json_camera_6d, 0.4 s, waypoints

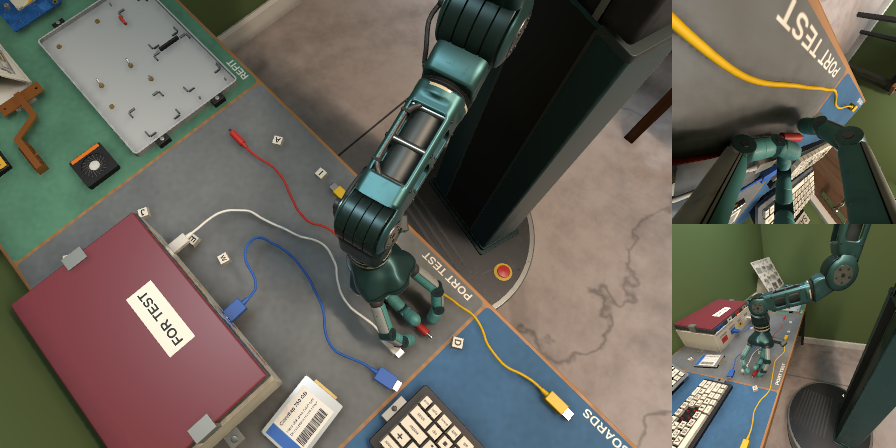R 116 147 780, 48 73 48, 45 26 -85, 27, tips 0 12 133, 24 14 153, -23 14 152. Base. Camera 1594, -3 -34 -94
{"arm": {"position": [0.116, 0.147, 0.780], "rotation": [0.749, -0.629, 0.208, 0.455, 0.259, -0.852], "gripper": 0.027, "thumb": [0.000, 0.012, 0.133], "index": [0.024, 0.014, 0.153], "middle": [-0.023, 0.014, 0.152]}, "base": [0.000, 0.000, 0.000]}

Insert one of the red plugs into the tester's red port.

{"arm": {"position": [0.116, 0.147, 0.782], "rotation": [0.749, -0.629, 0.207, 0.454, 0.261, -0.852], "gripper": 0.006, "thumb": [0.000, 0.007, 0.136], "index": [0.009, 0.005, 0.150], "middle": [-0.009, 0.005, 0.150]}, "base": [0.000, 0.000, 0.000]}
